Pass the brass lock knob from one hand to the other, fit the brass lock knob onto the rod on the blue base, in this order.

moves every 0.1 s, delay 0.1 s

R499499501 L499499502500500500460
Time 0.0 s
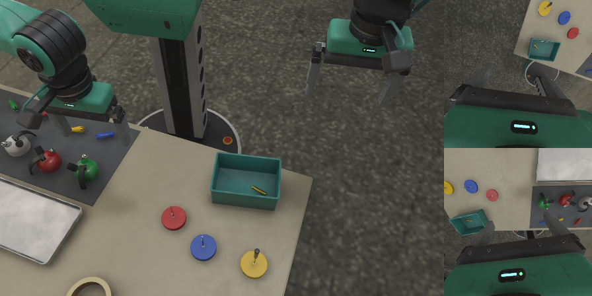C555 R439633352499600500402499519110e360578399 L551608354500600499402500520110e592563437

L497503502500498500460
L493509503500494500460
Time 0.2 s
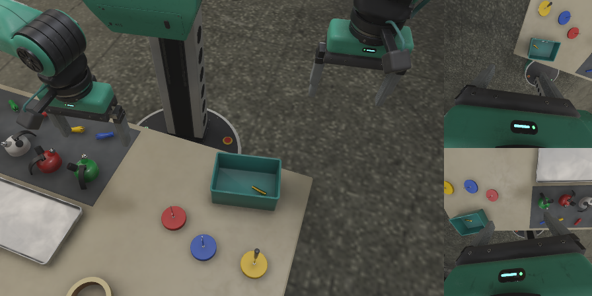C555 R439633351499600501402499519110e360578399 L551609354500600499402500518078e592563437

L487521504500488500460
R499499502 L480533505500481500467
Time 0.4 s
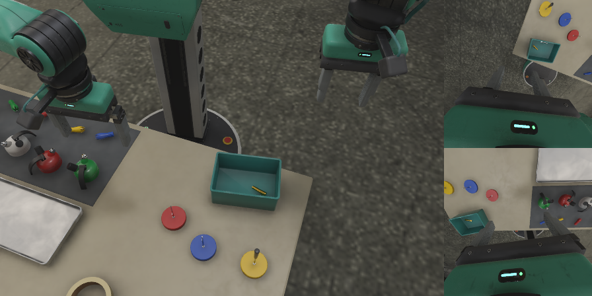C555 R439633351499600501402499519110e360578399 L548613354500600499401500510038e592563437

L475543506500475499500
L472549507500471499500
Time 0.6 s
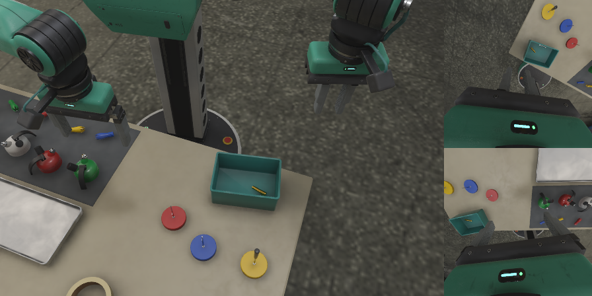C555 R439633352499600501402499519110e360578399 L543622355500600500400500492026e591563435

L471551507500470500500
L470552507499470500500
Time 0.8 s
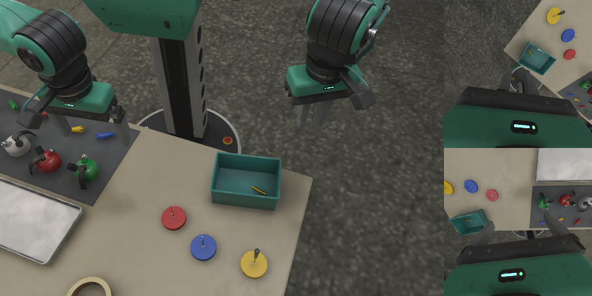C555 R439633352499600501402499519110e360578399 L537633356500600500404500471026e589562432

L470552507499470500500
L470552507499470500500
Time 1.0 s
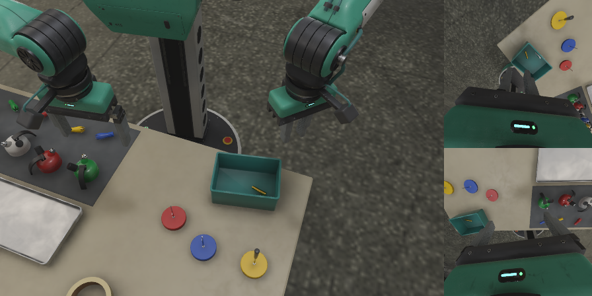C555 R439633352499600501402499519110e360578399 L531645358501600500413501450026e585560427

L472552506499471500500
L475550506499474500500
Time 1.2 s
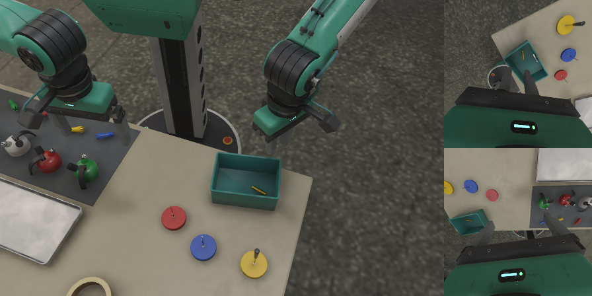C555 R439633352499600501402499519110e360578399 L525656359501600500426501433026e580558420

L480546505500481501500
L488540503499488501500
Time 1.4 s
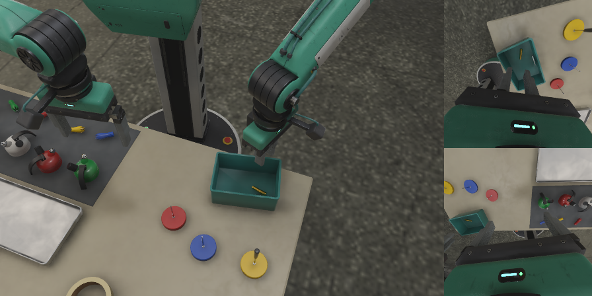C555 R439633352499600501402499519110e360578399 L520666360501600501437501422026e575558413

L494530502499494500500
L497518502
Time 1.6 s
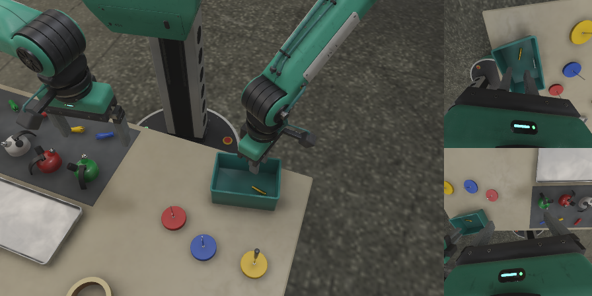C555 R439633352499600501402499519110e360578399 L519673360501600501442501419026e573559408

L499508501
hold
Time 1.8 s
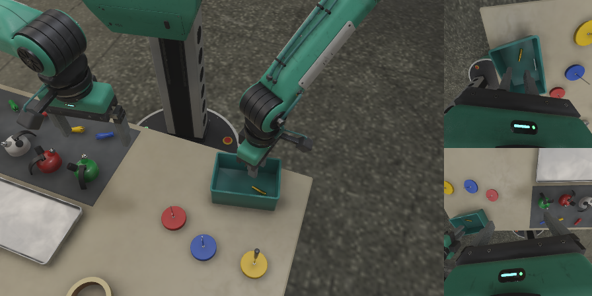C555 R439633352499600501402499519110e360578399 L519676360501600500442501419026e572560407

hold
L499499501
hold
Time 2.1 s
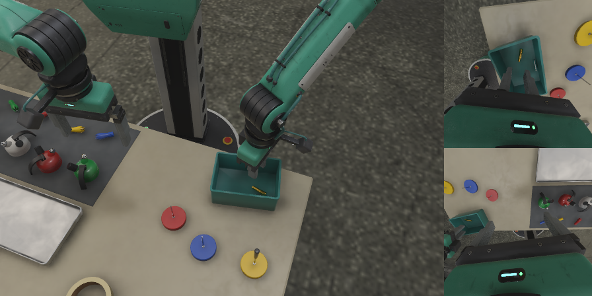C555 R439633352499600501402499519110e360578399 L519676360500600500442500419026e572560407

hold
L498498502
hold
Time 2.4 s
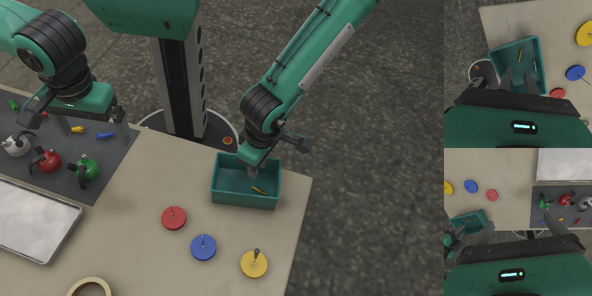C555 R439633352499600501402499519110e360578399 L519676360500600500441500419026e572560407

hold
hold
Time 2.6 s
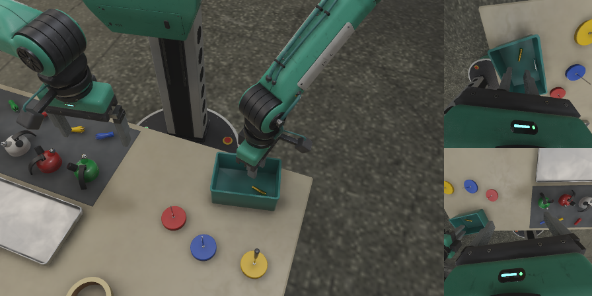C555 R439633352499600501402499519110e360578399 L518676360500600500441500419026e572560407

L499502501
L498506501
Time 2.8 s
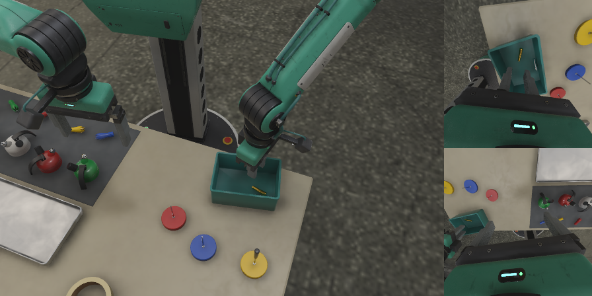C555 R439633352499600501402499519110e360578399 L518676360500600500441500419026e572560406

L497513501
L497520501
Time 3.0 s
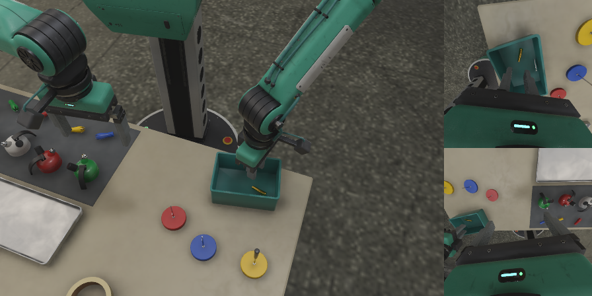C555 R439633352499600501402499519110e360578399 L518679360500600500441500419026e571561405

L499526501
L499528500499501501500
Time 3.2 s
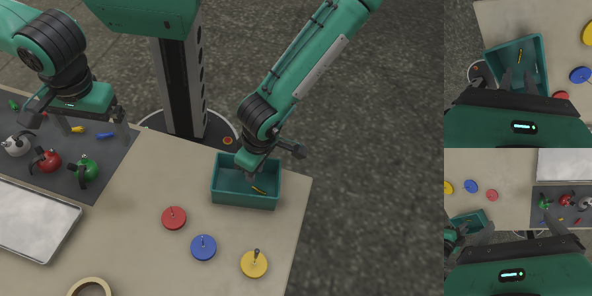C555 R439633352499600501402499519110e360578399 L518685360500600500442501419026e569564401

L499525501
L500519502
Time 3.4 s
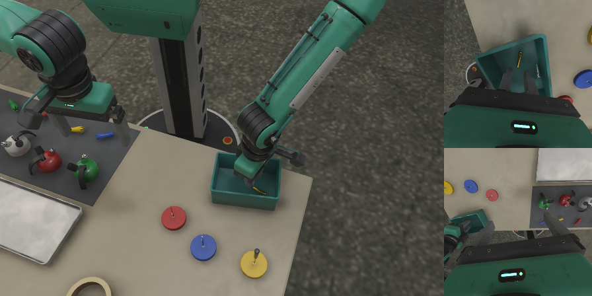C555 R439633352499600501402499519110e360578399 L517690360499600500441500419026e568567398

L500512502
L499506501
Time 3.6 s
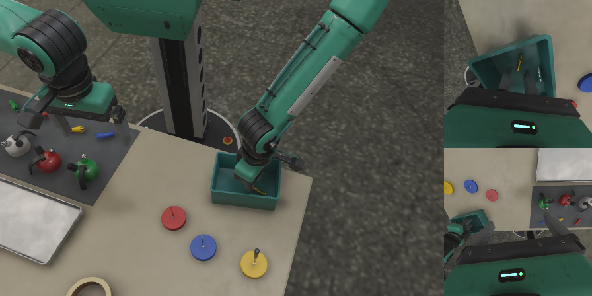C555 R439633352499600501402499519110e360578399 L518694360499600500441500419026e567568397

hold
hold
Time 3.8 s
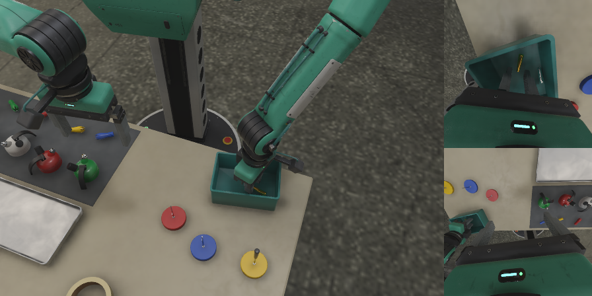C555 R439633352499600501402499519110e360578399 L517694360499600500441499419026e567569396

hold
L500500501
L500501501
L499502502
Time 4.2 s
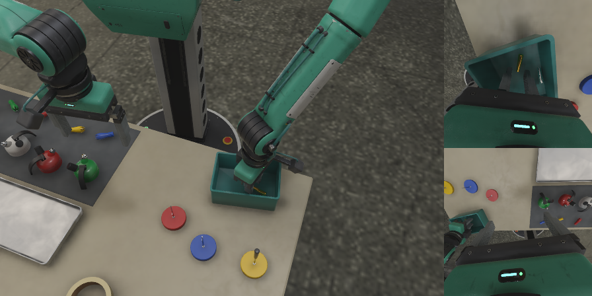C555 R439633352499600501402499519110e360578399 L518694360499600500441499419026e567569396

L499503502
L499503501500500499500
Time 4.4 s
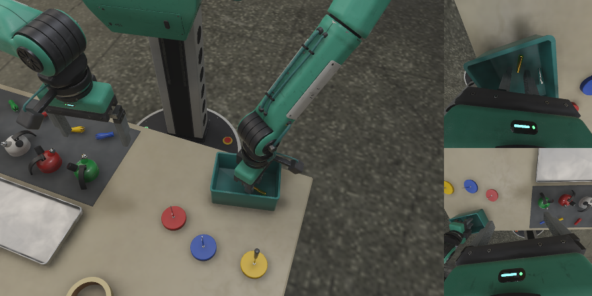C555 R439633352499600501402499519110e360578399 L518695360499600500441499419026e567569395

L500503501
L499503501
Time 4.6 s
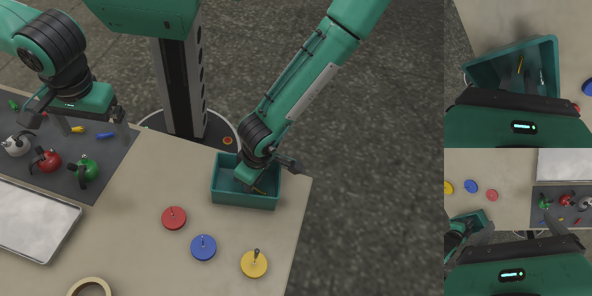C555 R439633352499600501402499519110e360578399 L518696360500600500441500419026e566569395

L499503502
L500499501
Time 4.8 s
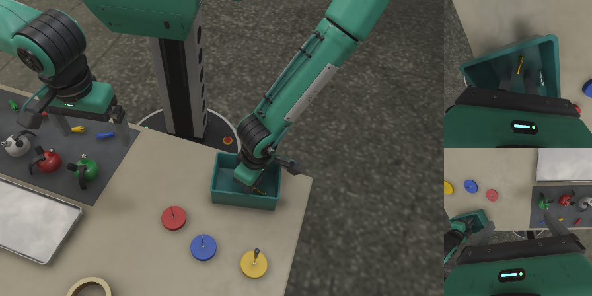C555 R439633352499600500402499519110e360578399 L517696360500600500441500419026e566570395

hold
L499499501
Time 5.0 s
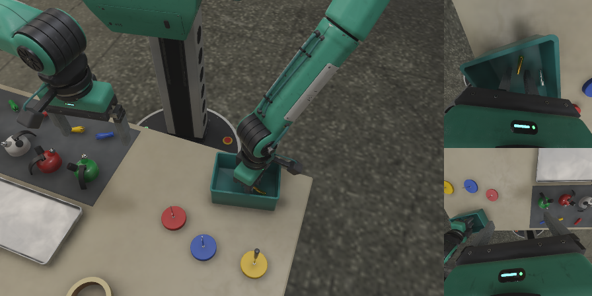C555 R439633352499600501402499519110e360578399 L518696360500600500441500419026e566570395

hold
hold
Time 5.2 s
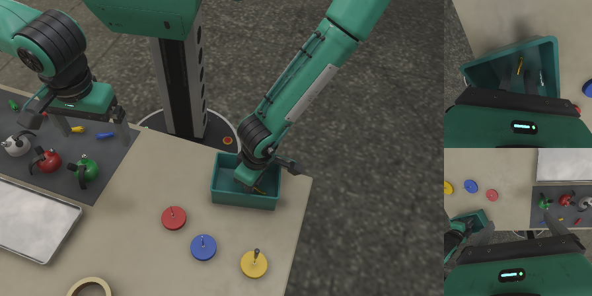C555 R439633352499600501402499519110e360578399 L518696360500600500441500419026e566569395

hold
hold
L500498501500499500482
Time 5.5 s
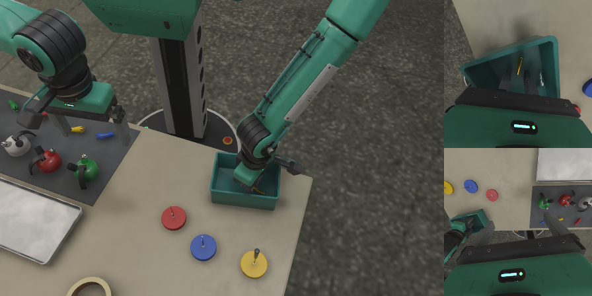C555 R439633352499600501402499519110e360578399 L517696360500600500441500419026e566569395

hold
hold
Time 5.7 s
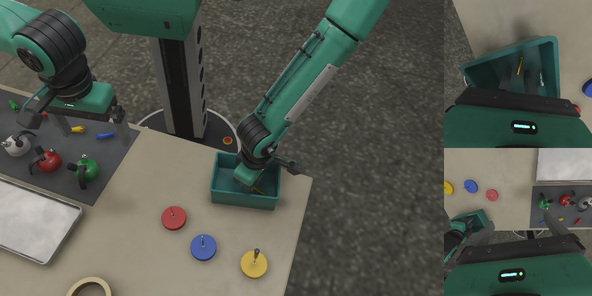C555 R439633352499600501402499519110e360578399 L518696360500600500442500419014e566569395

L499499502
L499499502500500500497
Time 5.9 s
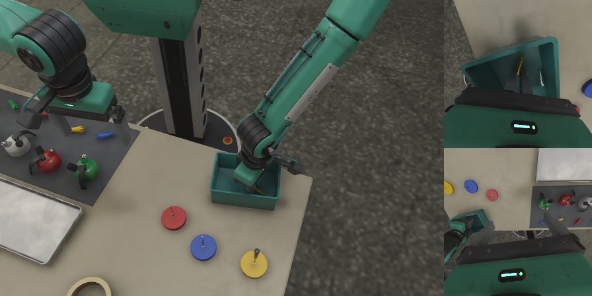C555 R439633352499600501402499519110e360578399 L518696360500600500442500419008e566569395

L499499501
hold
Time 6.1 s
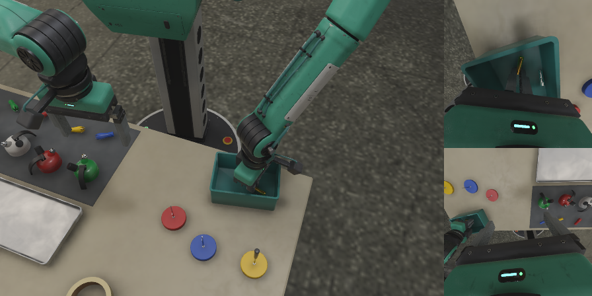C555 R439633352499600501402499519110e360578399 L518696360500600500442500419007e566569395

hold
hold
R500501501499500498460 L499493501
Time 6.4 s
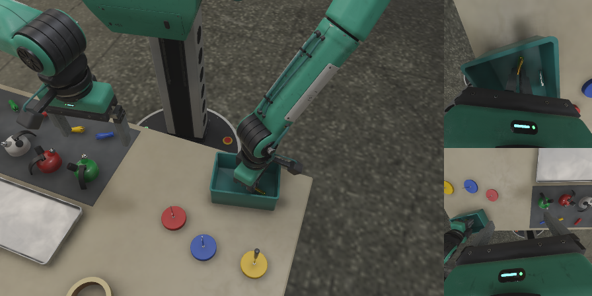C555 R439633352499600501402499519110e360578399 L518696360500600500442500419007e566569395

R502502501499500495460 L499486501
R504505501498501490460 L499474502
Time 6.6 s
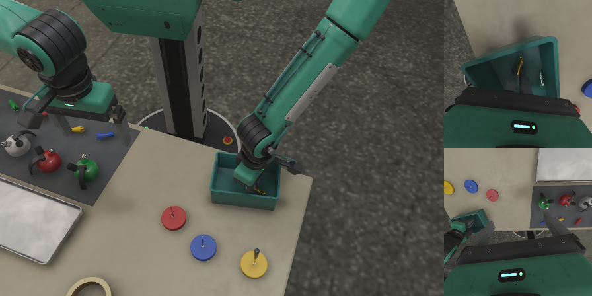C555 R440634351501600500402501519099e358579400 L518695360500600500442500419007e567568396

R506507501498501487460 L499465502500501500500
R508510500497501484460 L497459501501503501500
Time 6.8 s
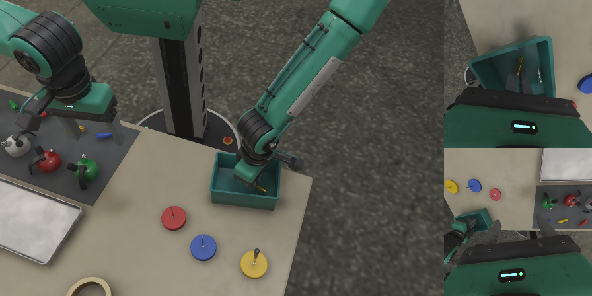C555 R441635351509600499402509520059e354582400 L518689360500600500442500419009e569565400

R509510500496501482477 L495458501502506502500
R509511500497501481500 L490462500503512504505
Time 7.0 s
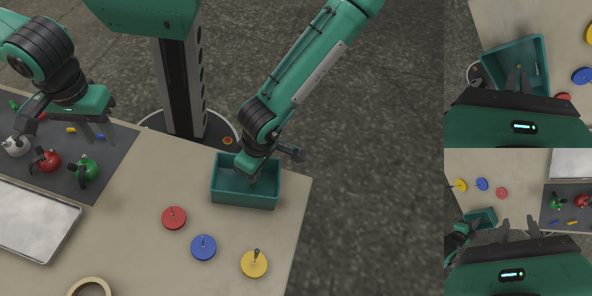C555 R442637351518598497404518520029e352584400 L517682360499600500440500420003e571564403

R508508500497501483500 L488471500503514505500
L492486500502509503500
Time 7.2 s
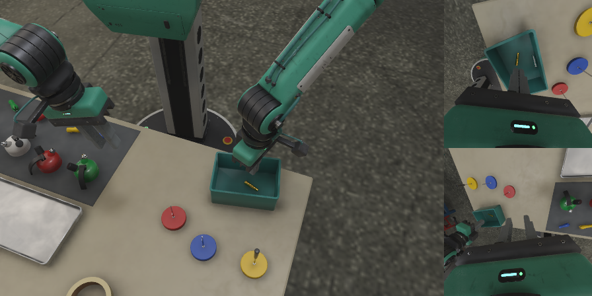C555 R445640351534594494408534520026e345592401 L515672360496600503431499427005e575563408

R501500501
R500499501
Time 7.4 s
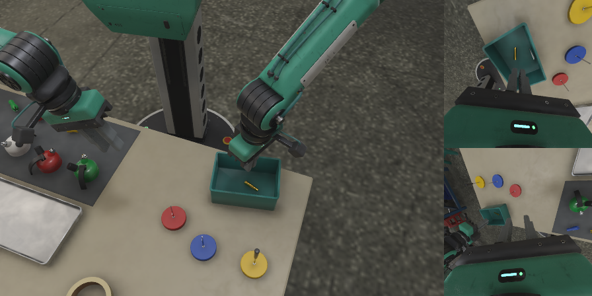C555 R446640351538592493410539520026e344593401 L514670360494600504428499431005e575563408

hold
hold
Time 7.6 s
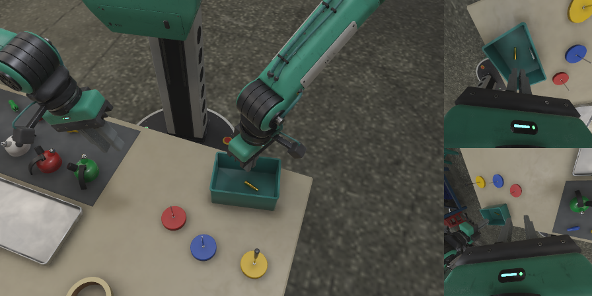C555 R446641351538592493410539520026e344593401 L514671360494600504428499431005e575563408

L502500501499498499521
L506503499499496498500
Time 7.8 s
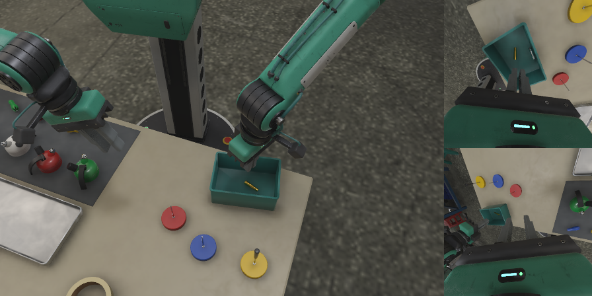C555 R446641351538592493410539520026e344593401 L514671360494600504428499431005e575563408

L510509498498493497500
L513515498498491496500
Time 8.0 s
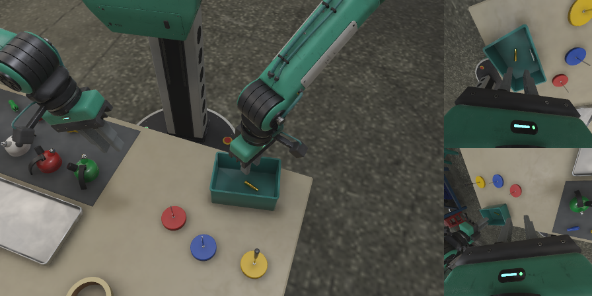C555 R446641351538592493410539520026e344593401 L516672359496600503431499428026e574563408

L512522498498492497500
L509527499498494497500
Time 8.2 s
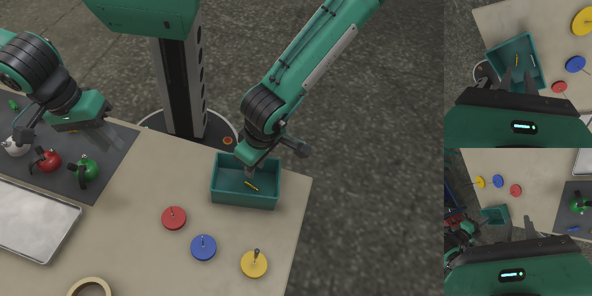C555 R446641351538592493410539520026e344593401 L518676359498600501436500423026e573563406

L505529500
L501530500
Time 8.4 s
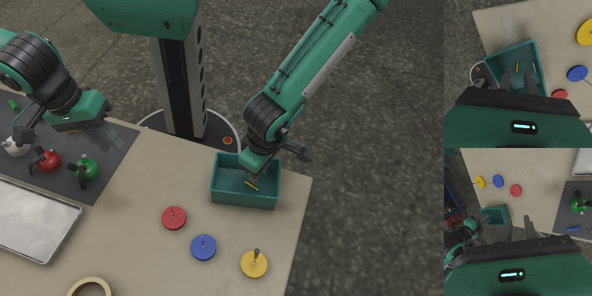C555 R446641351538592493410539520026e344593401 L520682358500600500439500421026e571565403

L500526501
L499521501
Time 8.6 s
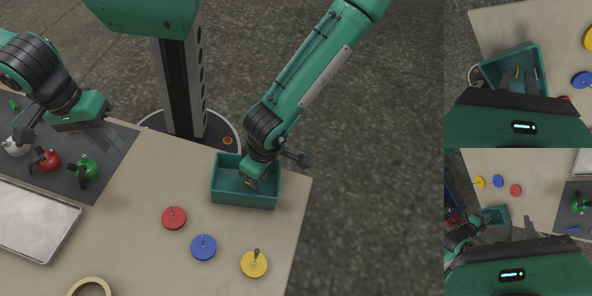C555 R446641351538592493410539520026e344593401 L520689358500600500439501421026e570568399

L499513502
L499506502
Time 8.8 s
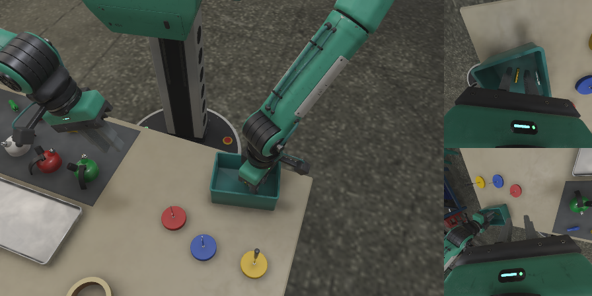C555 R446641351538592493410539520026e344593401 L520693358500600500439501421026e569570397

L500501501
hold
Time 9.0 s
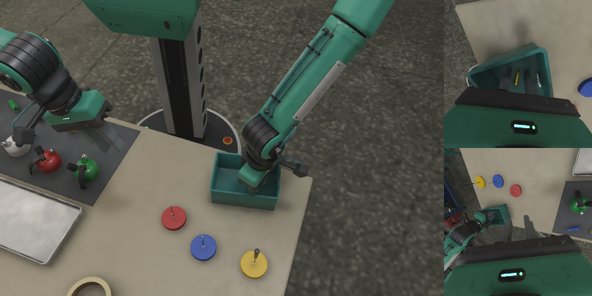C555 R446641351538592493410539520026e344593401 L520694358500600500439500421026e569570397

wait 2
L499499501
L499501501
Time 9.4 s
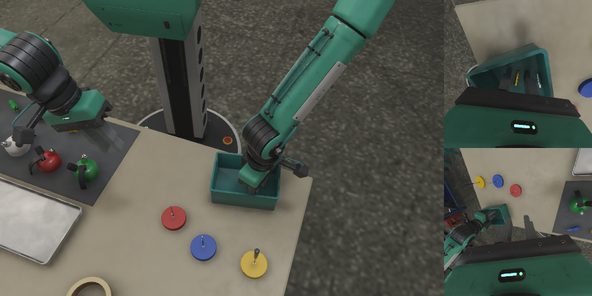C555 R446641351538592493410539520026e344593401 L520694358500600500439500421026e569570397

L499502501
L500503501
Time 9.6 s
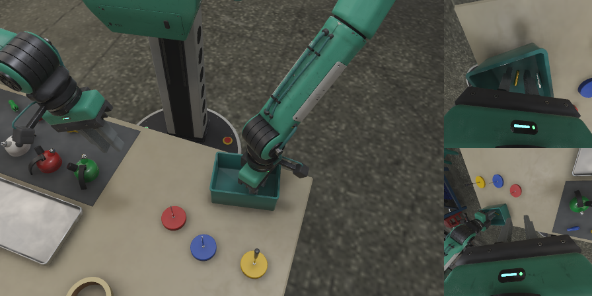C555 R446641351538592493410539520026e344593401 L520695358500600500439500421026e569570396

L500503501
L500503502
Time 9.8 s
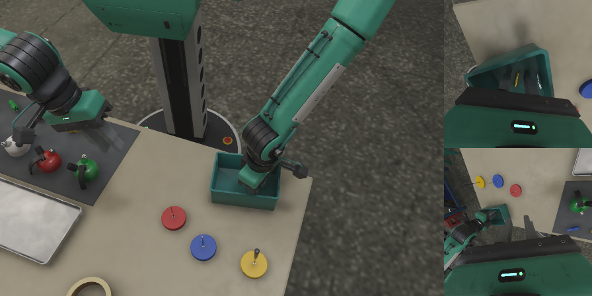C555 R446641351538592493410539520026e344593401 L520696358500600500439500421026e568571396

L499503502
L499503501
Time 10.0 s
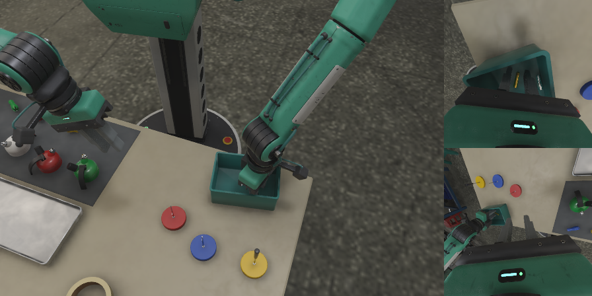C555 R446641351538592493410539520026e344593401 L520696358500600500439500421026e568571396

L499499501
hold
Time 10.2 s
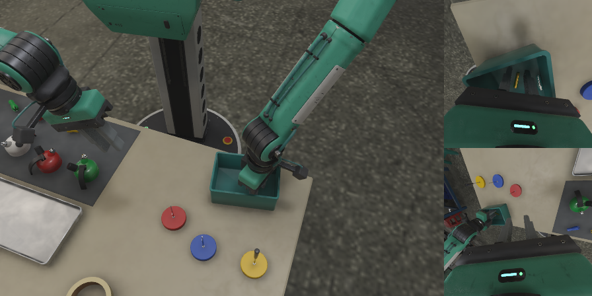C555 R446640351538592493410539520026e344593401 L520696358500600500439500421026e568571396

hold
L500499502
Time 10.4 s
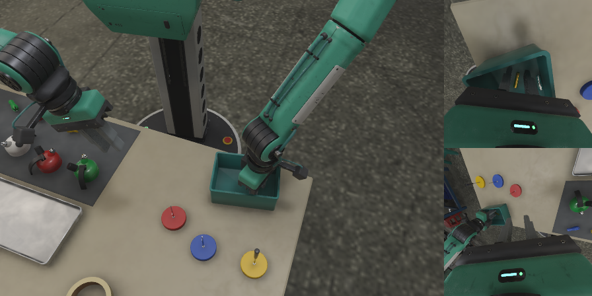C555 R446641351538592493410539520026e344593401 L520696358500600500439500421026e568571396

hold
hold
hold
